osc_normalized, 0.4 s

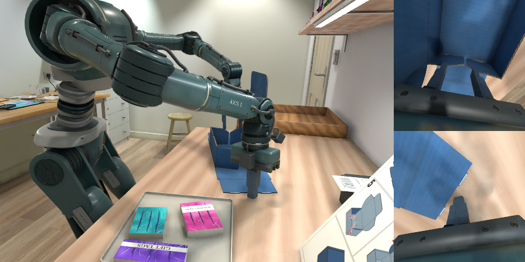R 492 -287 13, 1 -6 -100, 72 -69 5, 0. L 497 118 79, 6 -1 -100, -100 2 -6, 50. Base. Camera 333 -883 345, 2 96 -28, 100 -2 2

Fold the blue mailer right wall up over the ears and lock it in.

[0.000, 0.083, 0.005, 0.000, 0.000, 0.000, 1.00, 0.000, 0.000, 0.000, 0.000, 0.000, 0.000, 0.08, 0.000, 0.000, 0.000]
